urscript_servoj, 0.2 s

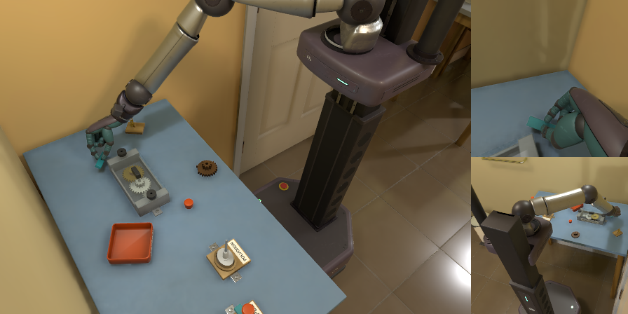R joints 45 95 20 49 -90 -10 93, 681 -317 40, 33 37 -87, 74 -67 0, 0, tips 15 36 124, 17 54 124, 7 44 68, -10 40 60, -21 40 54. Torso joints 879. Base. Camera 834 506 899, -43 -51 -74, -80 59 6
servoj([0.7777, 1.6625, 0.3450, 0.8541, -1.5773, -0.1794, 1.6209])
rq_move(255)
set_thumb([0.015, 0.036, 0.124])
set_index([0.017, 0.054, 0.124])
set_middle([0.007, 0.044, 0.068])
set_ring([-0.010, 0.040, 0.060])
set_little([-0.021, 0.040, 0.054])
set_torso([0.879])
set_base([0.000, 0.000, 0.0000])

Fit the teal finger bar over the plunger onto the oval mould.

servoj([0.7929, 1.5343, 0.3388, 0.9952, -1.6071, -0.1951, 1.6374])
set_thumb([0.016, 0.046, 0.120])
set_index([0.018, 0.046, 0.121])
set_middle([0.007, 0.044, 0.065])
set_ring([-0.010, 0.041, 0.057])
set_little([-0.021, 0.040, 0.053])
set_base([0.000, 0.000, -0.0001])
